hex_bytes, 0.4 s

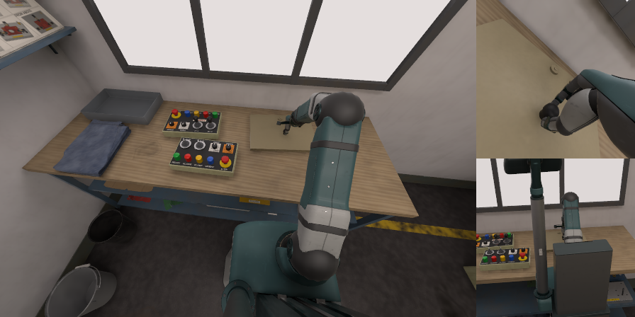R 286 685 675, 0 100 0, 18 0 98, 13, tips 15 27 125, 15 66 126, 7 44 66. Base. Camera 747, 0 82 57, 100 0 0

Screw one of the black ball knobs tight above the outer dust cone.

C4B6736F27FA7FE644FFF8008008008008008008018077DF800800800
